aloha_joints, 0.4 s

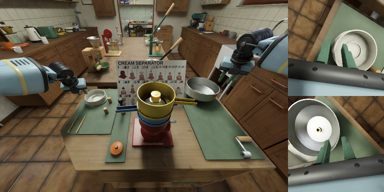R joints 136 46 -103 63 -91 85 50, 657 -443 1000, 20 -15 -97, -56 -83 1, 28. L joints 135 44 -123 74 -92 55 49, 685 395 890, 40 11 -91, 27 -96 0, 28. Torso joints 379. Base. Head 0 42. Camera 208 0 1288, 74 0 -67, 0 -100 0
[2.350, 0.773, -2.145, 1.298, -1.602, 0.958, 0.846, 0.26, 2.366, 0.801, -1.806, 1.104, -1.582, 1.483, 0.880, 0.26, 0.379, 0.000, 0.000, 0.000, -0.001, 0.731]

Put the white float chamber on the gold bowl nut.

[2.350, 0.773, -2.145, 1.299, -1.602, 0.958, 0.847, 0.26, 2.265, 0.757, -1.809, 0.912, -1.585, 1.375, 0.756, 0.26, 0.379, 0.000, 0.000, 0.000, -0.001, 0.731]
